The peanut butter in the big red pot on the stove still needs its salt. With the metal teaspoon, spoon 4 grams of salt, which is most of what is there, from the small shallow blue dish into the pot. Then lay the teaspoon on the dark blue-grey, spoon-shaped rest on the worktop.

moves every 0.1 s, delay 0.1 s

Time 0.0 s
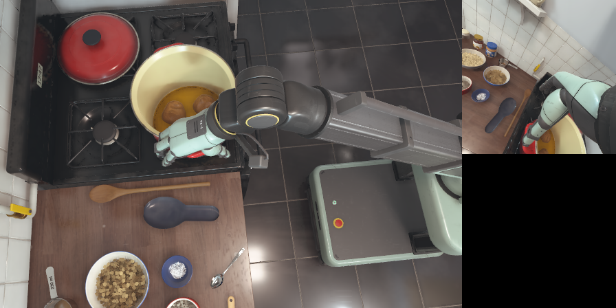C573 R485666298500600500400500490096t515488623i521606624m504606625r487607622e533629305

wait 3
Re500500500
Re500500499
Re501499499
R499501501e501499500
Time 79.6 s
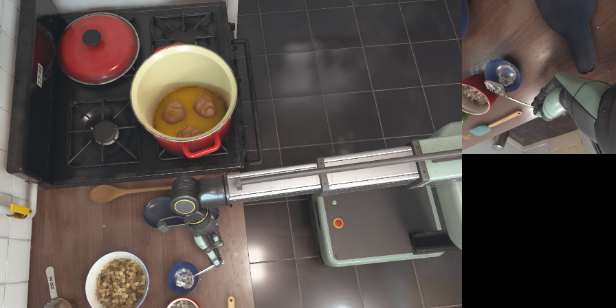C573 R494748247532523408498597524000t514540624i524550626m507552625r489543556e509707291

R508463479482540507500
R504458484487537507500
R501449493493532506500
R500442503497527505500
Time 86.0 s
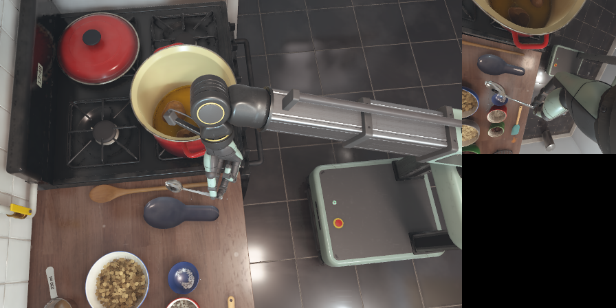C573 R494696283496556417532579552000t514540624i524550626m506552625r489543556e514652306

R492544474530455502500
R487542474530454501500
R482541472531454502500
R478541469533453505500
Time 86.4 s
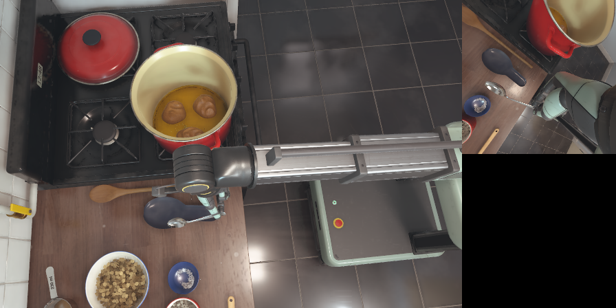C573 R493711275529580447494557582000t514540624i524550626m505552625r489543556e507660280

R473542466535450507500
R469543463537449509500
R468542465536450510500
R471540469534453511500
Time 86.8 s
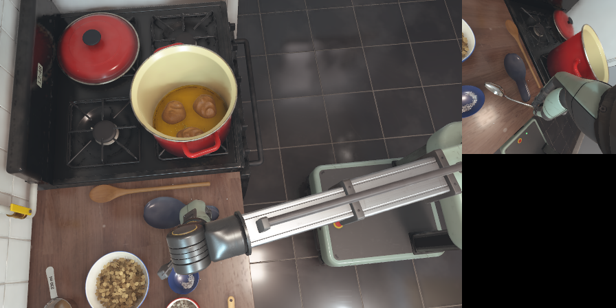C573 R485725266537593500445522580000t514540624i524550626m505552625r489543556e509676251

R476534477529458512500
R482530483524464512500
R487526489518471510500
R490525493513478508500
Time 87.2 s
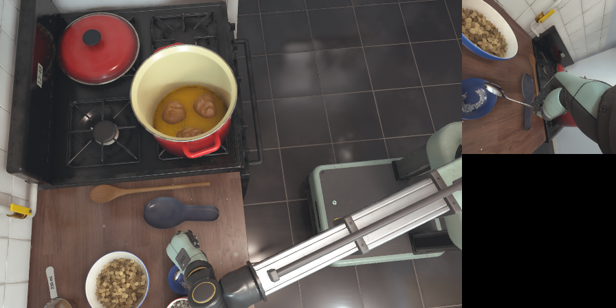C573 R477736260515589543413491549000t514540624i524550626m505552625r489543556e518693238

R494524497508486505500
R497524500
R499520501
R499516501
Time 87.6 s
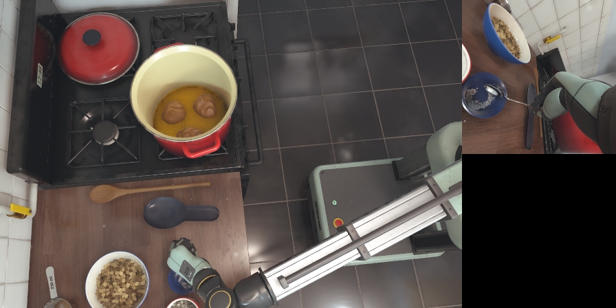C573 R474744258503585553407483534000t514540624i524550626m505553625r489543556e522702237

R498511501499498500500
R495507502498495498500
R491504502497490495500
R486502502497484491500
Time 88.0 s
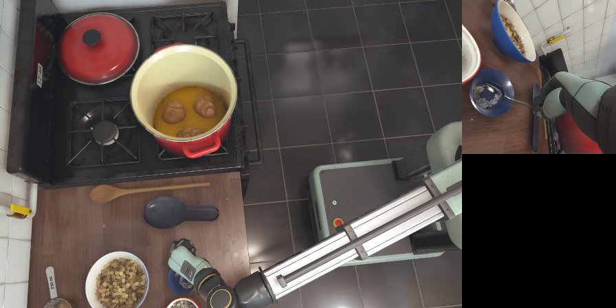C573 R473748259502585552406484531000t514540624i524550626m505553625r489543556e521704238

R483501501497481490500
R482501500497480489500
R483501499497481490500
R485501499498482491500
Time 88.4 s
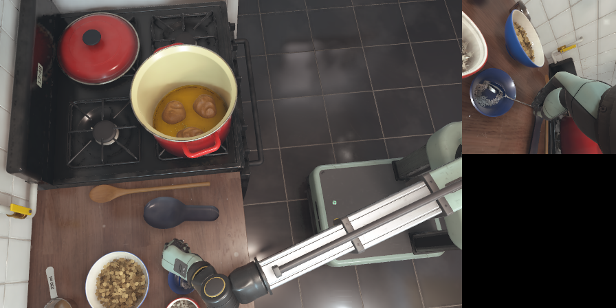C573 R468748258502587550401495511000t514540624i524550626m505553625r489543556e517702244

R487501498499482492500
R488501497499483493500
R489501497499483494500
R490501497499484495500
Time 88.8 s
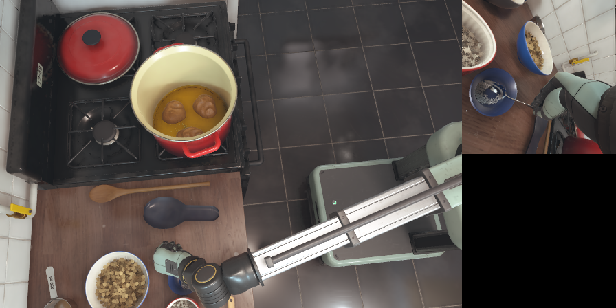C573 R464749257500587549400505492000t514540624i524550626m505553625r489543556e514700248

R492501497500485496500
R493500498500487496500
R495500498500490495500
R498500500500493494500
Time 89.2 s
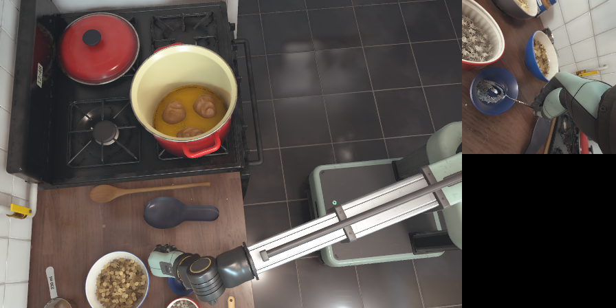C573 R461749256496587549403510476000t514540624i524550626m505553625r489543556e511699250

R500501502501498492500
R502500503502502490500
R503500504502505488500
R503499505503506486500
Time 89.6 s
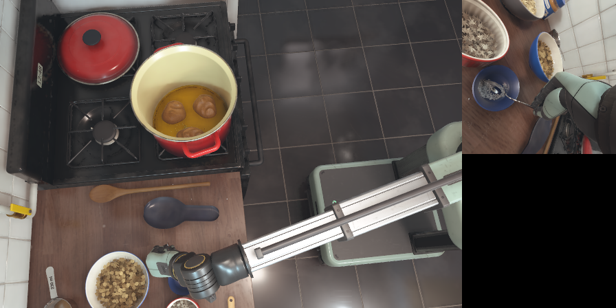C573 R461750256503586550405519474000t514540624i524550626m505553625r489543556e507697250

R503499506504507485500
R502499506504507485500
R502500506503508485500t503517493
R502501506501509485500
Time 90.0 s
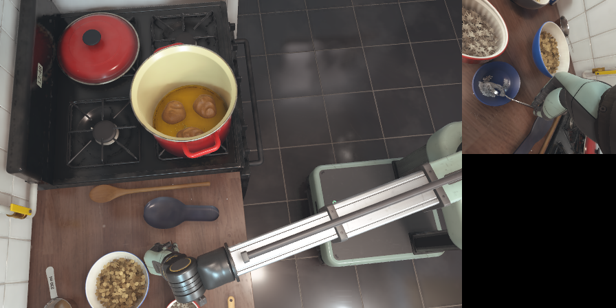C573 R463750258520582553408535482000t514540624i524550626m505553625r489543556e499696248

R503502507499511485500
R504503508497513485500
R506504510495516486500
R508504511494518487500
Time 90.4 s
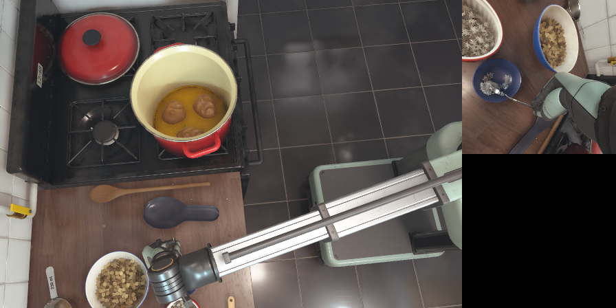C573 R465750260540578548413549492000t514540624i524550626m505552625r489543556e490695250

R511503512494521488500
R514501512493523489500
R518500512493525490500
R520499512493527492500
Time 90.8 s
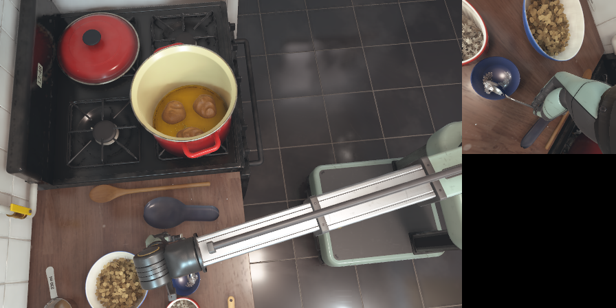C573 R469752263560574531421560508000t514540624i524550626m505552625r489543556e484695257

R521500510493528492500
R521500508494528492500
R521501505494528491500
R520501503494528491500
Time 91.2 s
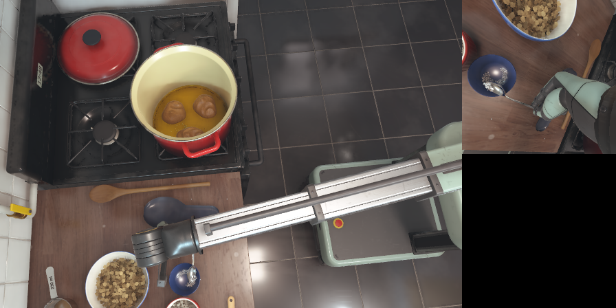C573 R476752265572569506432568526000t514540624i524550626m505553625r489543556e484696266

R519501502492527491500
R519500500491527491500
R518498497487528490500
R518495494484529489500
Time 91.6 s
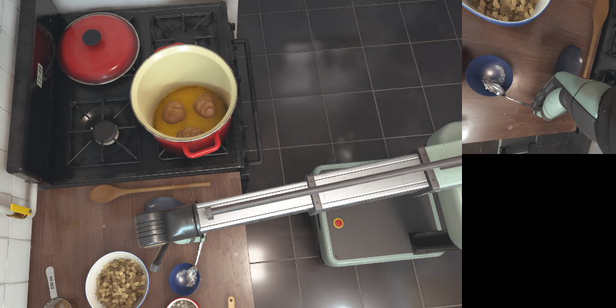C573 R483752264576561477450577539000t514540624i524550626m505552625r489543556e485698275

R516492492482529489500
R514491491482526490500
R509493493487518493500
hold
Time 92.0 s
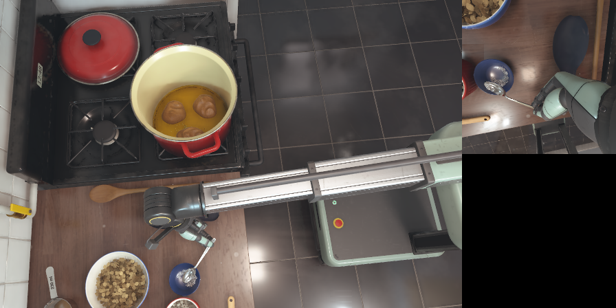C573 R488749260570545444471589536000t514540624i524550626m505552625r489543556e488700286

hold
hold
hold
hold
